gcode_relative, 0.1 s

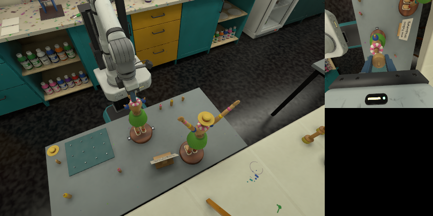R 472 -49 1113, -1 0 -100, 100 -7 -1, 34. Base. Camera 924 -171 1662, -49 30 -82, 51 86 1

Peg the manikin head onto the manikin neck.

G91 G1 X-2.1 Y2.4 Z-2.3 A0.1 B-0.2 C0.0 S0.0
